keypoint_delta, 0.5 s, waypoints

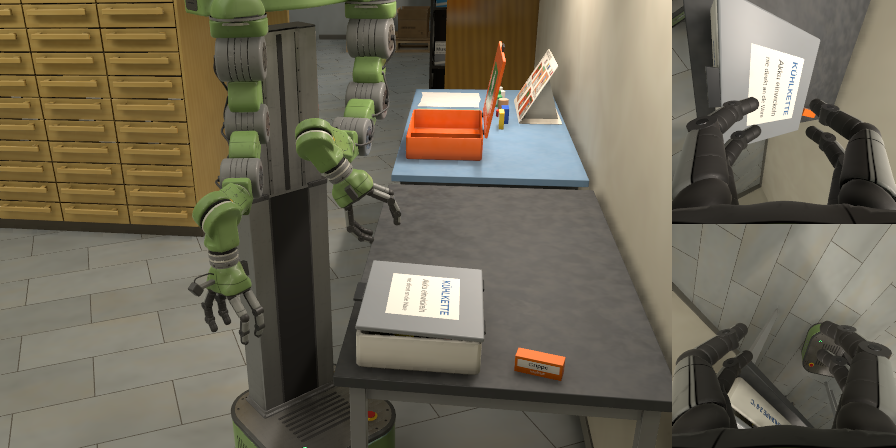R -233 800 1304, 7 100 -6, -74 9 66, 80, tips 18 -48 146, 18 48 146, -18 48 146, -18 -48 146. L 84 664 1506, 57 82 1, 82 -57 1, 56, tips 18 36 147, 18 -36 146, -18 -36 146, -18 36 146. Base. Camera 939, -1 40 92, 100 3 0

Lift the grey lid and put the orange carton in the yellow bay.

R500499501497501502504500496t500500500i500500500m500500500r500499500 L501500501503497500496503500t500500500i500500500m500500500r500500500 B561479661
